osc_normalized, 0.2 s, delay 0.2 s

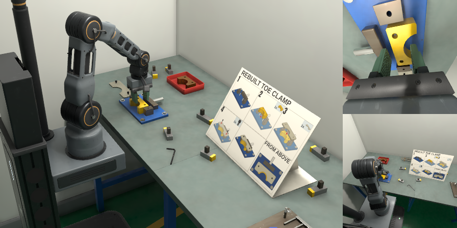R 363 123 59, 1 1 -100, -100 -1 -1, 42. Base. Camera -365 -1397 985, 43 74 -51, 86 -50 0

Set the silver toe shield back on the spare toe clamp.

[0.024, 0.296, 0.014, 0.000, 0.000, 0.000, 0.01, 0.000, 0.000, 0.000]
